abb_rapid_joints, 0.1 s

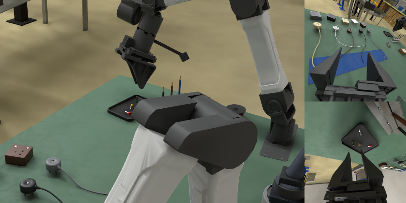R joints -7 24 87 55 70 -46, 465 -322 67, 26 32 -91, -67 74 7, 31. L joints -58 8 139 54 20 80, 315 379 112, 74 -59 -32, -56 -80 19, 75. Camera -34 875 679, 32 -83 -46, -93 -38 4
T_ROB_R: MoveAbsJ [-7.1,24.1,87.4,55.2,69.8,-46.3], vmax, fine, tool0;
T_ROB_R: g_MoveTo 31.1;
T_ROB_L: MoveAbsJ [-58.3,7.6,138.9,53.7,20.1,80.3], vmax, fine, tool0;
T_ROB_L: g_MoveTo 75.0;

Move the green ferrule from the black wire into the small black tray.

T_ROB_R: MoveAbsJ [-8.3,21.9,82.7,61.9,69.4,-47.3], vmax, fine, tool0;
T_ROB_R: g_MoveTo 72.8;
